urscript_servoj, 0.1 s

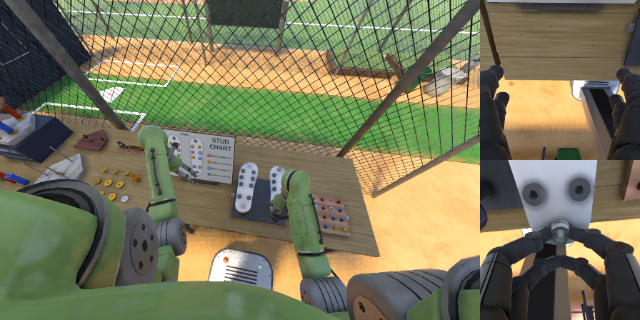R joints -14 -43 71 74 129 140 -126, 337 -124 192, -14 1 -99, -6 -100 0, 15, tips 19 -14 146, 18 16 146, -18 5 141, -18 -4 141. L joints 26 -32 80 67 64 -152 128, 397 352 286, 0 0 -100, 0 -100 0, 126, tips 18 74 147, 18 -74 147, -18 -74 147, -18 74 147. Torso joints 828. Base. Camera 103 14 923, 56 10 -82, 18 -98 0
servoj([-0.2381, -0.7584, 1.2336, 1.2878, 2.2467, 2.4371, -2.2036]) # right
rq_move(225) # right
set_thumb([0.019, -0.014, 0.146]) # right
set_index([0.018, 0.016, 0.146]) # right
set_middle([-0.018, 0.005, 0.141]) # right
set_ring([-0.018, -0.004, 0.141]) # right
servoj([0.4518, -0.5652, 1.3899, 1.1741, 1.1118, -2.6585, 2.2307]) # left
rq_move(0) # left
set_thumb([0.018, 0.074, 0.147]) # left
set_index([0.018, -0.074, 0.147]) # left
set_middle([-0.018, -0.074, 0.147]) # left
set_ring([-0.018, 0.074, 0.147]) # left
set_torso([0.828])
set_base([0.000, 0.000, 0.0000])

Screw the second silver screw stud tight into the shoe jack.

servoj([-0.2094, -0.7022, 1.1057, 1.4092, 2.2866, 2.4676, -1.7210]) # right
rq_move(255) # right
set_thumb([0.019, 0.025, 0.119]) # right
set_index([0.018, -0.036, 0.104]) # right
set_middle([-0.018, -0.034, 0.108]) # right
set_ring([-0.018, 0.035, 0.108]) # right
servoj([0.4517, -0.5663, 1.3895, 1.1757, 1.1113, -2.6581, 2.2304]) # left
set_base([0.000, 0.000, -0.0001])
